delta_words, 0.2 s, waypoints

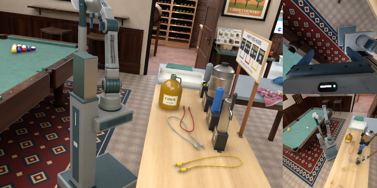R -318 298 1911, 0 100 0, 69 0 -73, 110. Base. Camera 797, 4 39 92, 99 -11 0

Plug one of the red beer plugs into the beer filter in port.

R right 1 B515499432
